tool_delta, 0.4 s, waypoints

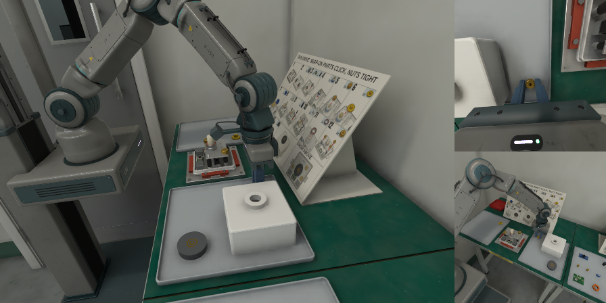R 44 356 495, 0 100 -1, -12 1 99, 20. Base. Camera 376, -4 47 88, 100 9 0

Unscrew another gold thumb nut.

R500500494500500500510 B500500500
